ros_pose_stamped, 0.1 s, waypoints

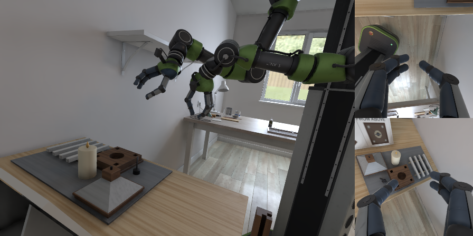R 674 -278 278, 69 -15 -71, 22 -89 40, 66, tips 0 -42 145, 12 41 147, -12 41 147. L 480 -214 208, -7 -15 -99, 49 -87 10, 20, tips 0 19 145, 12 -18 146, -12 -18 146. Base. Camera 846 328 314, -45 -87 -20, -89 44 11
right_pose: {position: {x: 0.6739, y: -0.2781, z: 0.2780}, orientation: {x: 0.907, y: 0.177, z: 0.352, w: 0.149}}
right_gripper: {position: 0.0660}
right_thumb: {thumb_x: 0.0000, thumb_y: -0.0419, thumb_z: 0.1454}
right_index: {index_x: 0.0115, index_y: 0.0411, index_z: 0.1465}
right_middle: {middle_x: -0.0115, middle_y: 0.0411, middle_z: 0.1465}
left_pose: {position: {x: 0.4801, y: -0.2140, z: 0.2080}, orientation: {x: 0.965, y: 0.249, z: -0.052, w: 0.066}}
left_gripper: {position: 0.0204}
left_thumb: {thumb_x: 0.0000, thumb_y: 0.0194, thumb_z: 0.1453}
left_index: {index_x: 0.0115, index_y: -0.0180, index_z: 0.1464}
left_middle: {middle_x: -0.0115, middle_y: -0.0180, middle_z: 0.1464}
base: {forward: 0.0000, left: 0.0000, turn_left: 0.000}

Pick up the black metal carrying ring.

right_pose: {position: {x: 0.6719, y: -0.2771, z: 0.2795}, orientation: {x: 0.906, y: 0.182, z: 0.352, w: 0.145}}
right_gripper: {position: 0.0663}
right_thumb: {thumb_x: 0.0000, thumb_y: -0.0422, thumb_z: 0.1454}
right_index: {index_x: 0.0115, index_y: 0.0420, index_z: 0.1466}
right_middle: {middle_x: -0.0115, middle_y: 0.0420, middle_z: 0.1466}
left_pose: {position: {x: 0.4783, y: -0.2130, z: 0.2091}, orientation: {x: 0.965, y: 0.249, z: -0.051, w: 0.066}}
left_gripper: {position: 0.0208}
left_thumb: {thumb_x: 0.0000, thumb_y: 0.0197, thumb_z: 0.1454}
left_index: {index_x: 0.0115, index_y: -0.0184, index_z: 0.1465}
left_middle: {middle_x: -0.0115, middle_y: -0.0184, middle_z: 0.1465}
base: {forward: 0.0016, left: -0.0030, turn_left: 0.007}
